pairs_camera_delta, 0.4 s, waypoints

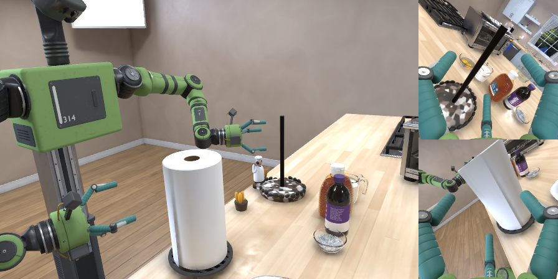R -190 154 674, 79 -22 57, 60 17 -78, 102. L 205 -22 1105, 100 -7 1, -4 -70 -72, 102. Camera 545, -7 -96 -28

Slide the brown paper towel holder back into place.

R: position x=+0 y=+0 z=+0 | L: position x=-46 y=-9 z=-5 rotation rx=+0.0 ry=-0.1 rz=-0.4 grip=+1
